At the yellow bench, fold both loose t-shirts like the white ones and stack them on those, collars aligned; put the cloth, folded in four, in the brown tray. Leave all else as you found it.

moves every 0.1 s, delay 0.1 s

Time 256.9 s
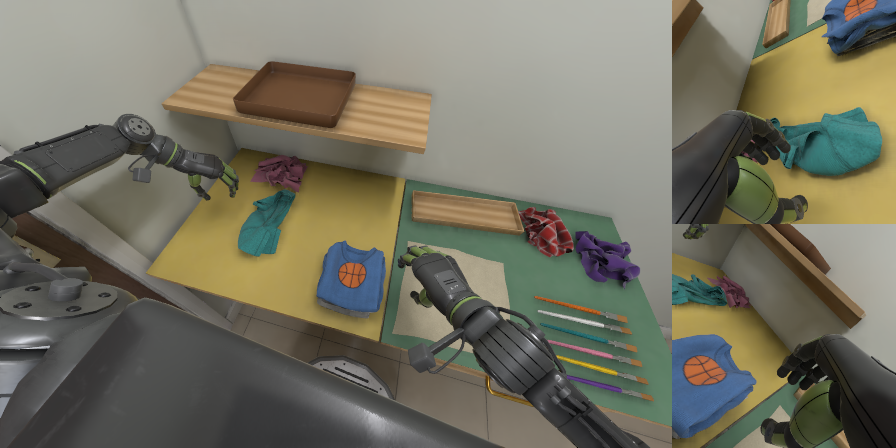C555 R538623299490593535475463590048t515515624i521578626m504578625r487579622l472581610e606612213 L422630365500600500403500476050t515486624i521421625m504421625r487420621l473418609e383563292 E520555

L506499501 B501501505
L507499501500501500500 B501501506
L509499502500502500500 B501501508
L511498502500502500500 B501502509
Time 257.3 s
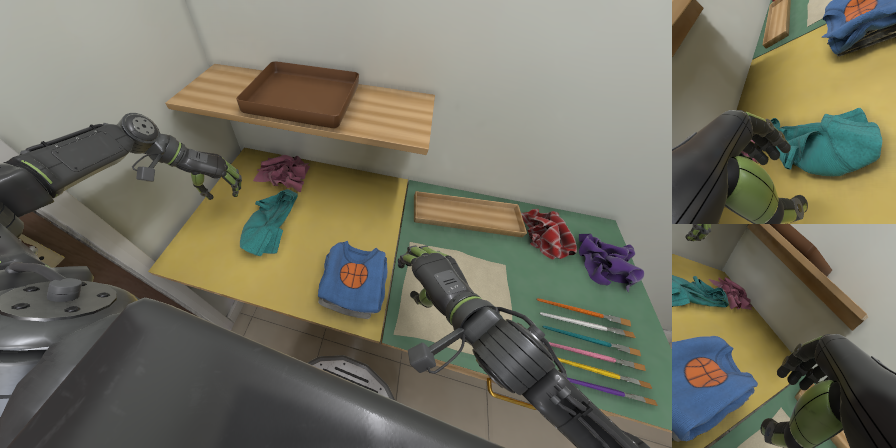C555 R538623299490593535475463590048t515515624i521578626m504578625r487579622l472581610e605612213 L424630366500600500403500477050t515486624i521421625m504421625r487420621l473418609e383564293 E520555

L512498502500502500500 B501502510
L513499503500502500500 B501502512
L514499503500502500500 B501502513
L516498503500503500500 B502502514
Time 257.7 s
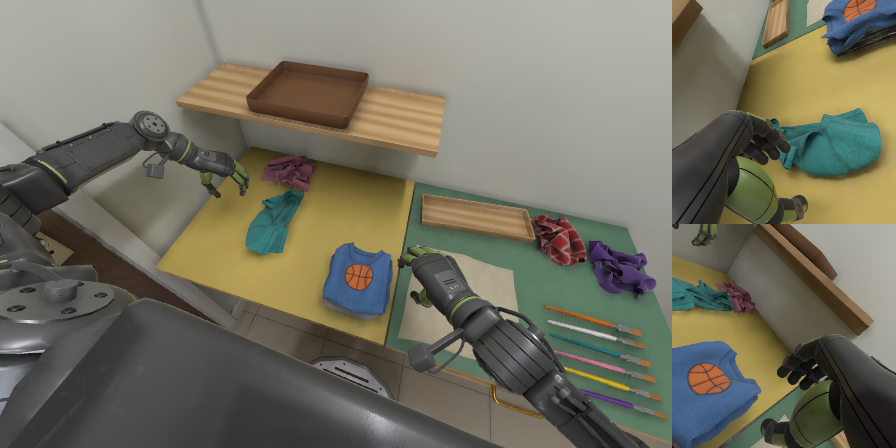C555 R538623299490593535475463590048t515515624i521578626m504578625r487579622l472581610e606612213 L429630367500600500402500480050t515486624i521421625m504421625r487420621l473418609e386567295 E520555

L518499503500503500500 B502502515
L519499504501503500500 B502503517
L520498504501504500500 B502503518
L521499503500504500500e509503510 B502503519
